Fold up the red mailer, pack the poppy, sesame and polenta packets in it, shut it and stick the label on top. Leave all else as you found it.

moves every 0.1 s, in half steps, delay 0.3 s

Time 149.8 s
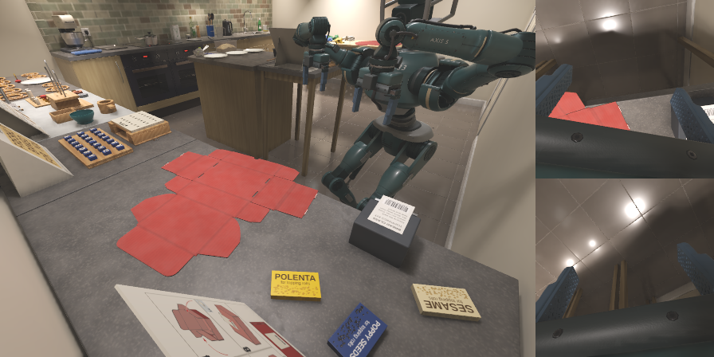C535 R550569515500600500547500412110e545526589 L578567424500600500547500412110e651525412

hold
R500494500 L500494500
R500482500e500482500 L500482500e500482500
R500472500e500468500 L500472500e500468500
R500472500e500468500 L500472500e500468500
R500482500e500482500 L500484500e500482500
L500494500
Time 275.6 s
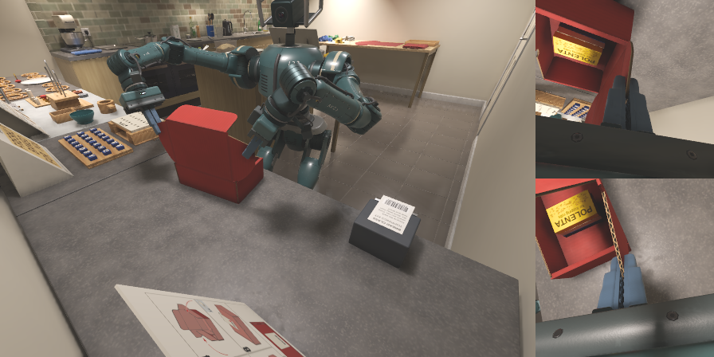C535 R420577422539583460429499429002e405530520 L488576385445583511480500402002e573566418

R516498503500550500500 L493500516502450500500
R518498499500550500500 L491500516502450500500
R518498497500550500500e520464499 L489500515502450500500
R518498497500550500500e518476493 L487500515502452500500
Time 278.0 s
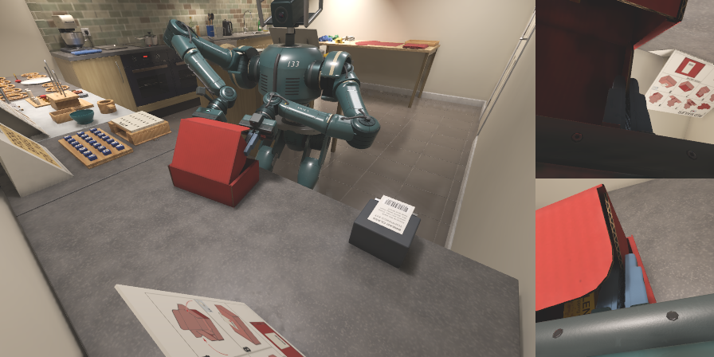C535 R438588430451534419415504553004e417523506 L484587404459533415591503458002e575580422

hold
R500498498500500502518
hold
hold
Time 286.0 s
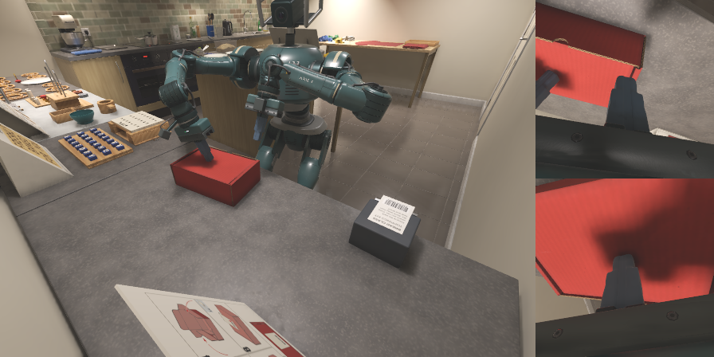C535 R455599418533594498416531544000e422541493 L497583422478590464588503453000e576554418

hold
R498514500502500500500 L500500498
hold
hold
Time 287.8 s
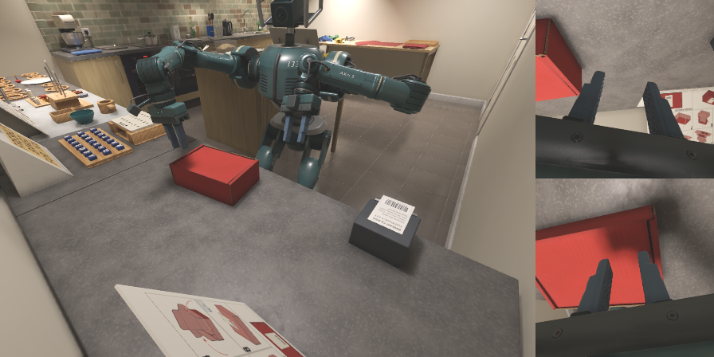C535 R433586415513599493414514548030e425533494 L525579405479579443564468430044e609553427

L606504445463544478500
L610506455463544478500
L612510459463544478500e574490639
L606512459463544480500
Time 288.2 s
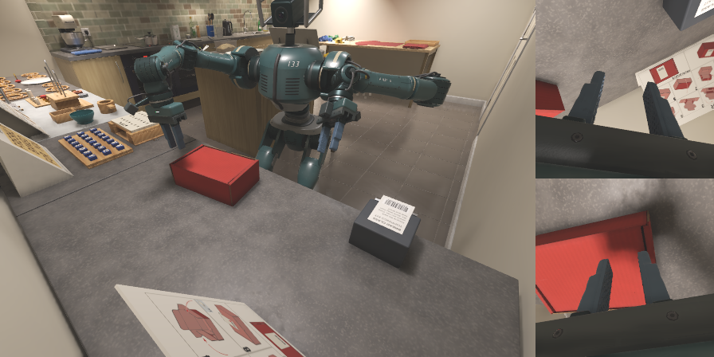C535 R432586415512599493414514548030e424533494 L544579392471568433536443427044e629554444

L588512464467536483500
L571512467473528485500
L561510469477526487500
L557510469479524489500
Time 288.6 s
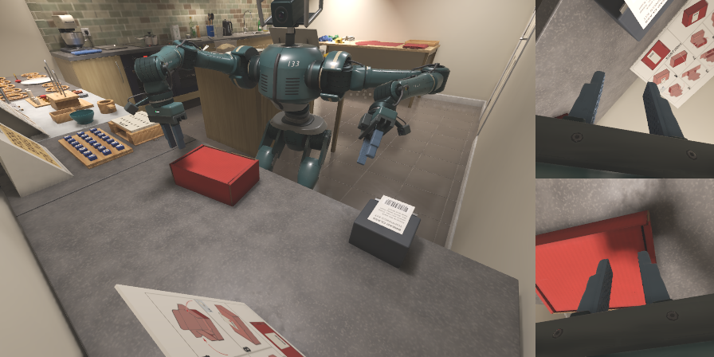C535 R433586415512599493414514548030e424533494 L570582383457554427501420440044e646551476

L557510471479522489500e503510512
L555510471479522487500e504538510
Re500502500 L551508474479522487500e502552504
L539508480486518491500
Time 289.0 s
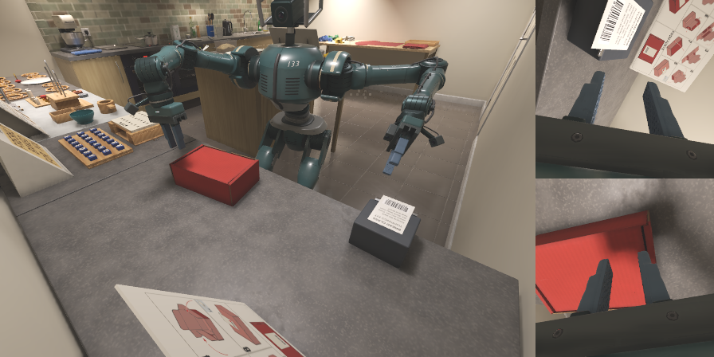C535 R433586415512599493414514548030e424533494 L582584376449547428484412455044e647549481

L518504491492510494500
R500500500 L504502498
hold
hold
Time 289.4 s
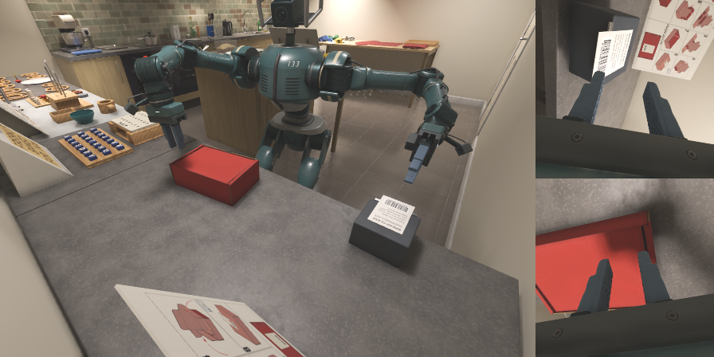C535 R433586414512599493414514548030e424533494 L591586372443542430474409466044e647557481

hold
hold
L498500502
hold
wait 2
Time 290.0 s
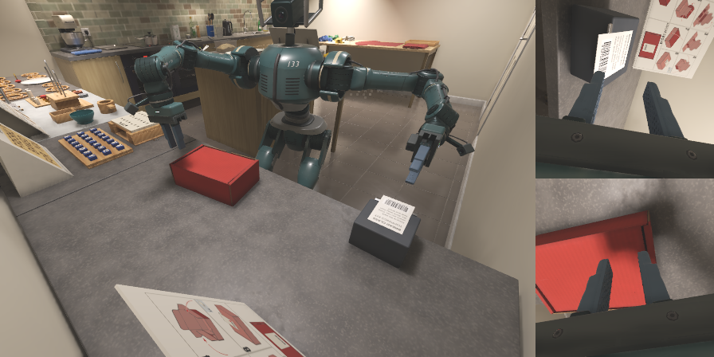C535 R433586414512599493414514548030e425533494 L590586373443542430473409467044e647558481

L488538491
L475570481
R502500498 L471562475
L475532473
L479514475
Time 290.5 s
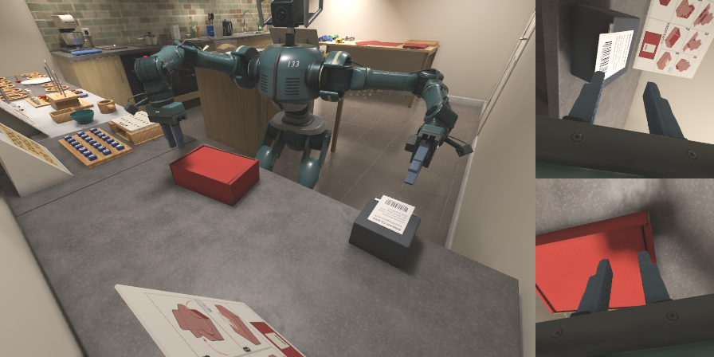C535 R433586415512599493414514548030e425533494 L589591371443543430473410467044e646559478

L481506479
L489502486
hold
L500500500
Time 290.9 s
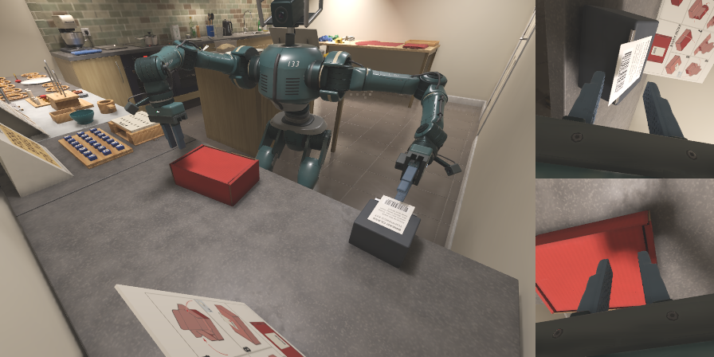C535 R433586414512599493414514548030e425533494 L583598366443542430473409467044e644558470

L500500500500498500460
L500500500500498500460
L500500500500500500460
hold
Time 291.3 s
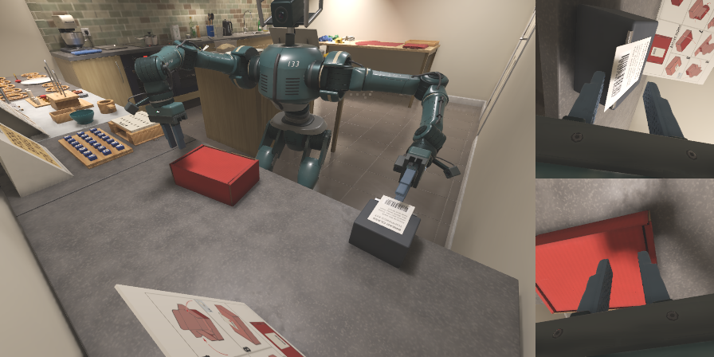C535 R433586414512599493414514548030e425533494 L582598365443542430473409467044e644558470

hold
hold
hold
hold
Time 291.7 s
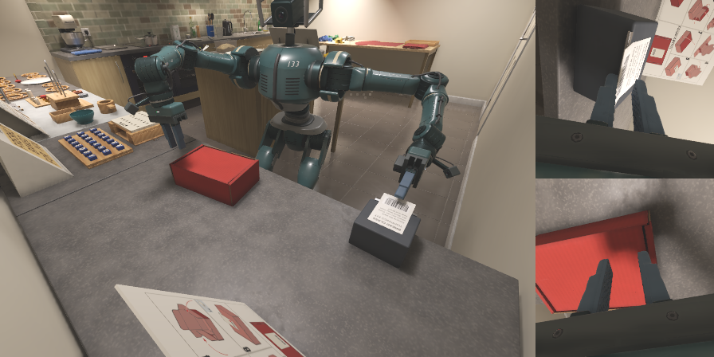C535 R433586414512599493414514548030e425533494 L582598364443542429473409467009e644558470

hold
hold
L500478502
L500452504
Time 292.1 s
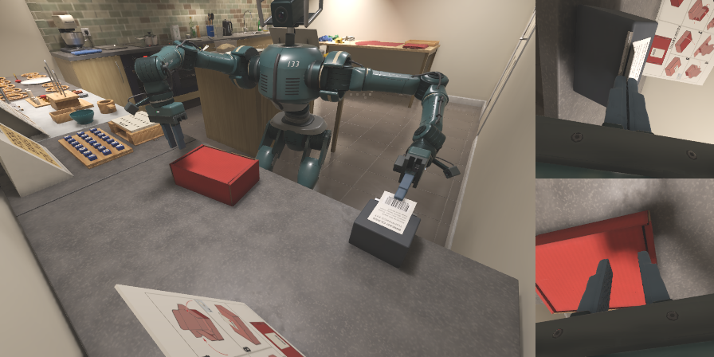C535 R433586414512599493414514548030e425533494 L582598364443542429473409467000e644558470

L499424514
L489408523
L454434534500498500500
L418470544
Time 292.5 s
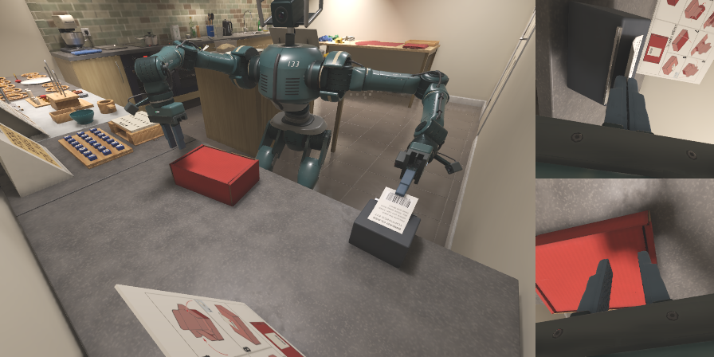C535 R433586414512599493414514548030e425533494 L582591365443543429473409467000e645556472

L398492547500498502500
Re500500500 L396498547502496502500e491508468
L394500547
L392498547500496500500
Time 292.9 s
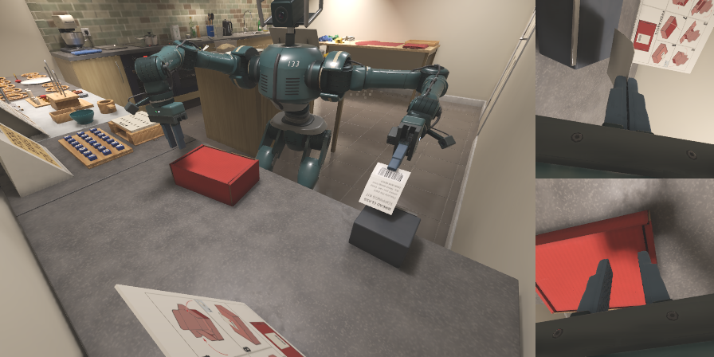C535 R433586414512599493414514548030e425533494 L571579373444543429473410467000e645552472

L386500543500496500500
L384498537500496502500
L381498531500496502500
L381500527500496500500
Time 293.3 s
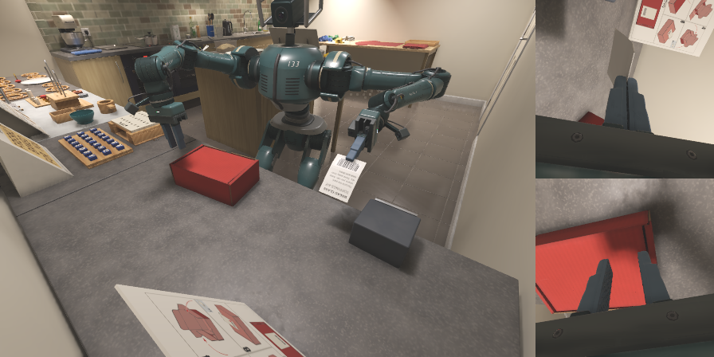C535 R433586414512599493414514548030e425533494 L547579383447543427474410465000e640555459

L383500533500494500500e397502393
L388500545e386498405
Re504494498 L392498555500496500500e376498418
L395500561500496500500e363502430
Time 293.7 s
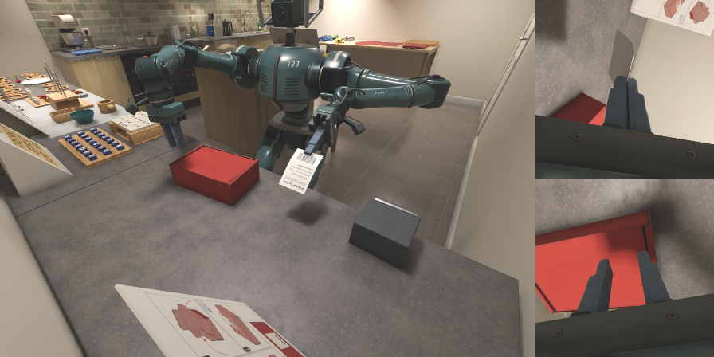C535 R433586414512599493414514548030e425533494 L521579390449543426476410465000e621556436

L395500563500496500500e355500443
L397500565500496500500
L395498563500496500500
L393498561500496500500
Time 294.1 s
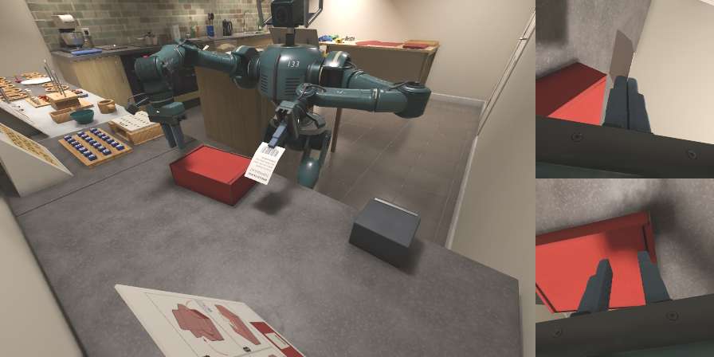C535 R433585414512599493414514548030e425532494 L501579400451542424477409464000e600556423

L391500557500496500500e352496507
L390502553500496500500
L410516544
L441538531500498500500
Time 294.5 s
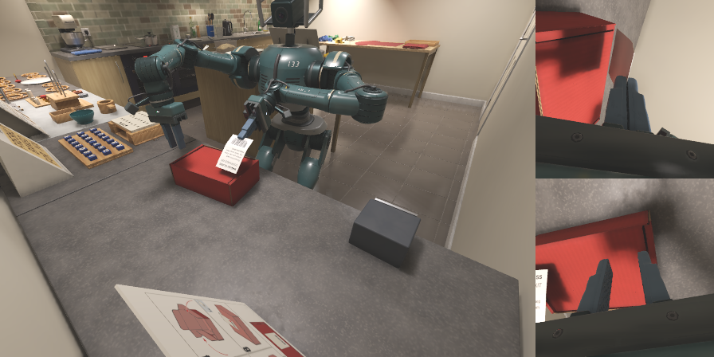C535 R433586414512599493414514548030e425532494 L478578413453542422479409463000e568556418

L473550517
L493548512
L502542510
L506536508
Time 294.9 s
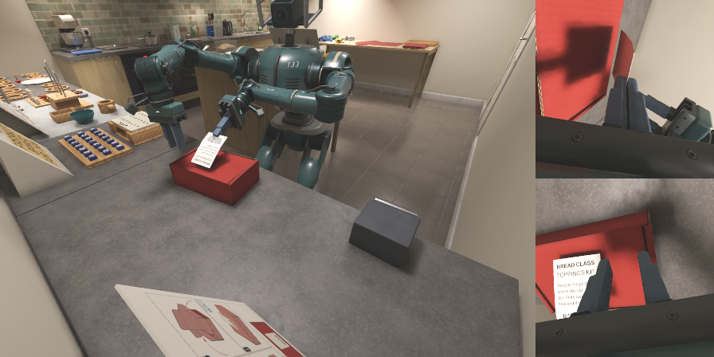C535 R433586414512599493414514548030e425533494 L459582423456542421479409463000e544558422

L504534508
L504528506
L502520504
hold
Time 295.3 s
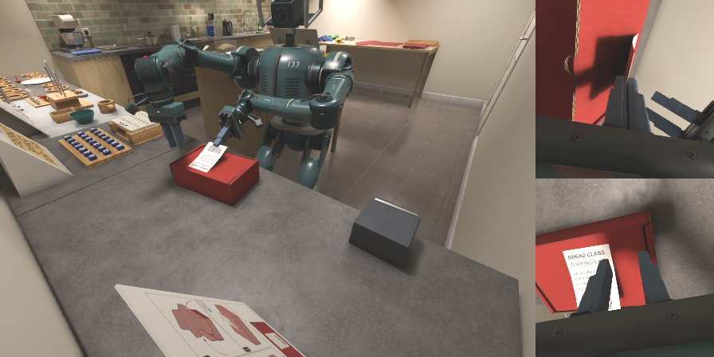C535 R433586414512599493414514548030e425533494 L459592425456542421480409463000e542563423

hold
R506502498502500502500
R543516486506500510500
R581536472509500518500
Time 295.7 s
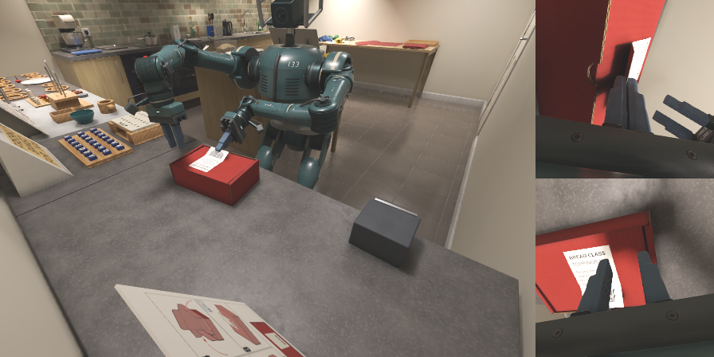C535 R433586414512599493414514548030e425533494 L459596426456542421480409463000e542566424

R585556472509500518500
R559564481507500512500
R528552491502500506500
R508532496
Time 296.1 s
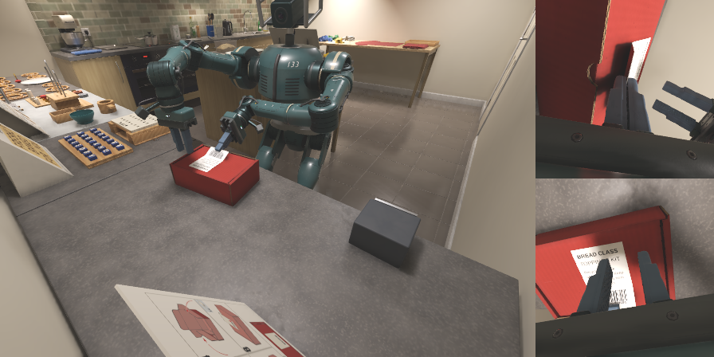C535 R444591411504600498413505549030e436535486 L459596426456542421480409463000e542566424

R502514500
hold
hold
L500498500500500500510
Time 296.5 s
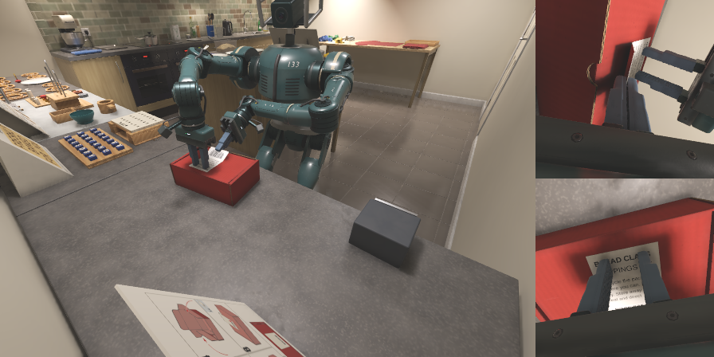C535 R449599409500600499413500549030e439538483 L459596426456542421480409463000e542566424

L500494500
hold
L500498502
L509494514e494490502
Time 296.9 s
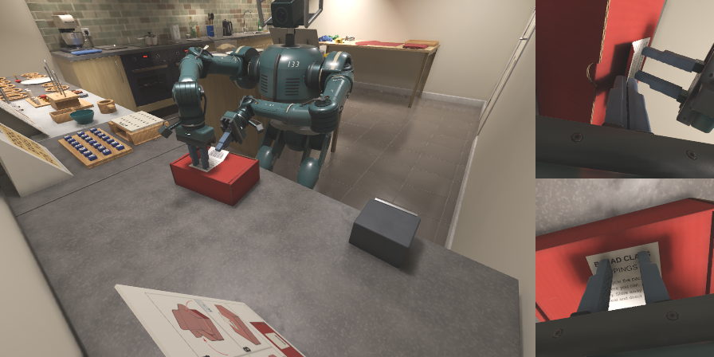C535 R449599409500600499413500549030e439538483 L459595426456542421480409463008e542566424

L521484523502500498509
L546470508508500496500
L569460481516500491512
L584454456520500489500
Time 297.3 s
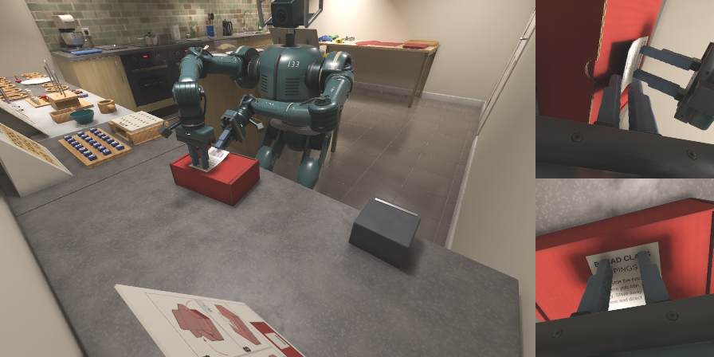C535 R449599409500600499413500549030e439538483 L460594428456542421479409463014e542564424

L589454442522500489516
L591458432518500489500
L589462428516498489517
Re500504500 L587464426514498491500e619472509
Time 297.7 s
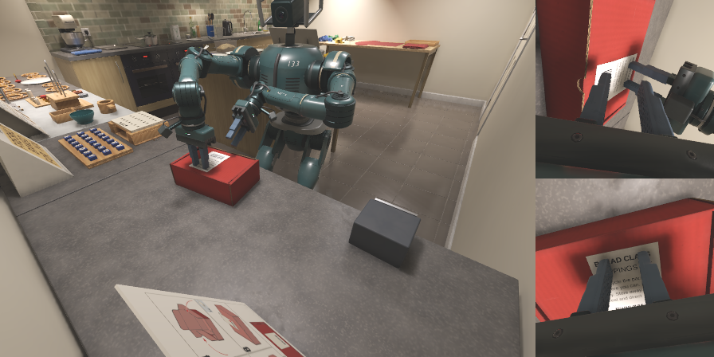C535 R449599409500600499413500549030e439538483 L476585423458554427474416453035e562558418

L587466424514500493517
L587466422514500493500
L581470428512500491500
L550480456508500496500
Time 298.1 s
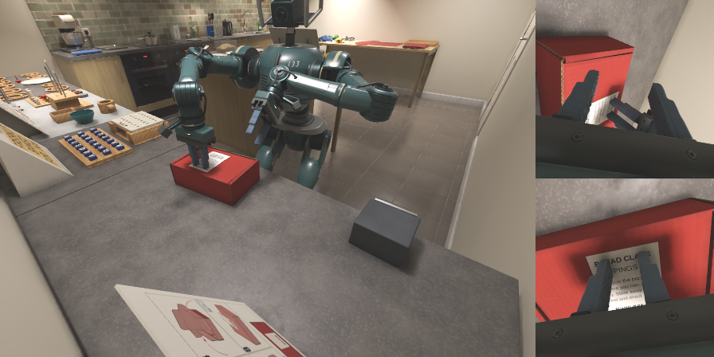C535 R449599409500600499413500549030e439538483 L495577408463565433468424444061e588553419

hold
hold
L498502498
R502508502 L500502498
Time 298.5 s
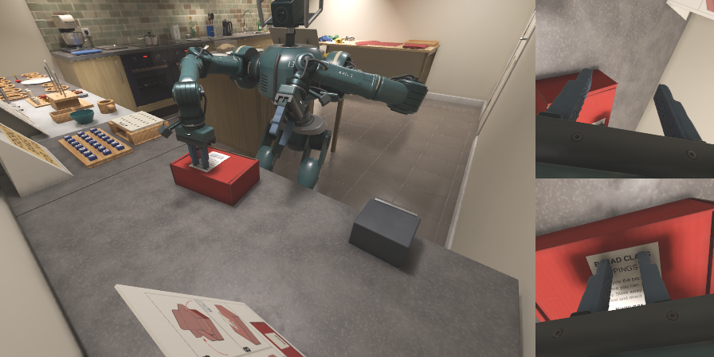C535 R449599409500600499413500549030e439538483 L509571397465571439465429438070e600552423

R506492510
R513480523
R520484537
R524504543
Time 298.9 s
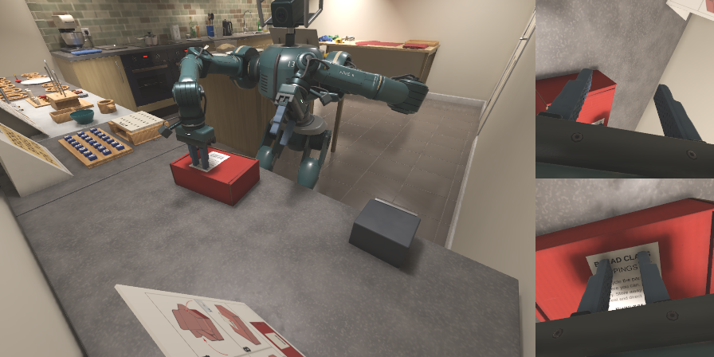C535 R449599409500600499413500549030e439538483 L509571396465571439466429438070e600552423

R517520529
R506524510
R500516502
R500508502
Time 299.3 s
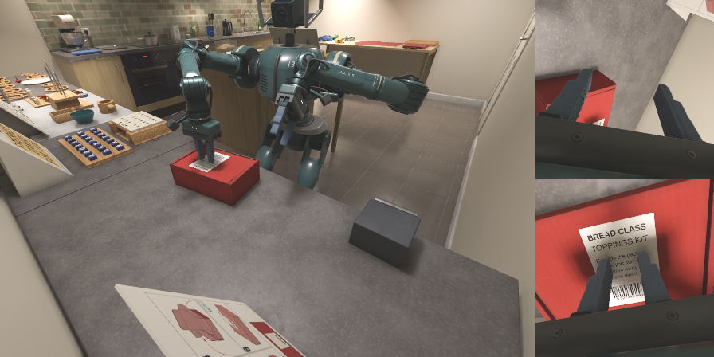C535 R454598417500600499413500549030e432533489 L509571396465571439466429438070e600552423

R504492510
R513478523
R520484537
R524504543
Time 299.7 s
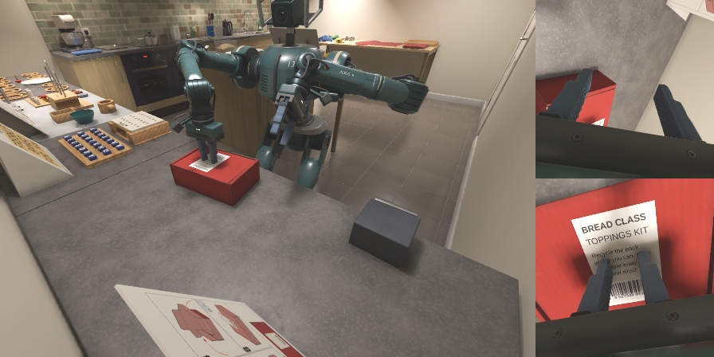C535 R454600417500600499413500549030e432532489 L509571396465571439466429438070e600552423

R515522529
R506526510
R500518500
hold
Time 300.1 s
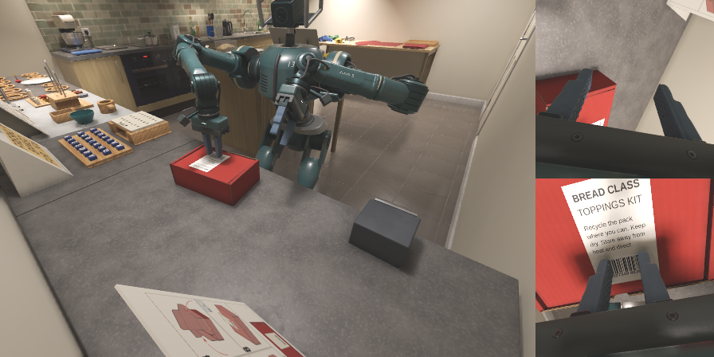C535 R458598424500600499413500549030e429529492 L509571396465571439466429438070e600552423

hold
R492466502500500500503e500478510
R478424509498500498511e491458526
R449412520492500496500
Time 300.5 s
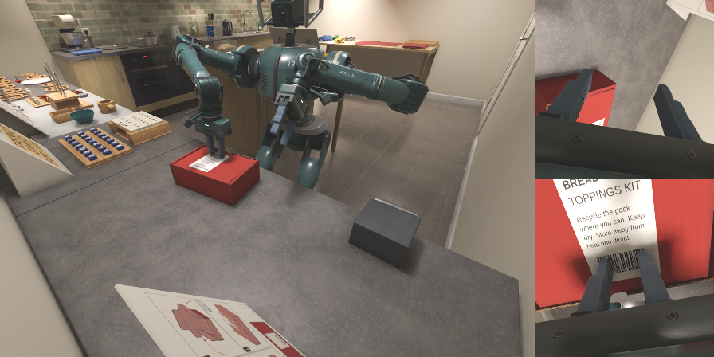C535 R459600426500600499413500549030e428529493 L509571397465571439466429438070e600552423

R422436536490500496511
R404452540488500497500
R404454540486500495511
R404454542486502495500
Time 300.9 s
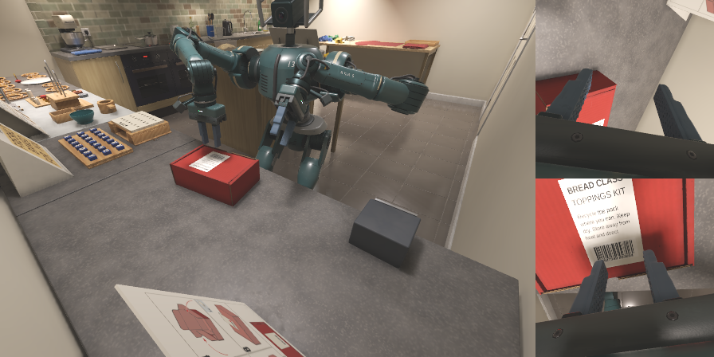C535 R454588428501600496413502549041e424523499 L509571396465571439466429438070e600552423

R402456543486502497510
R402456543486500497500
R410458538486500497500
R445474525
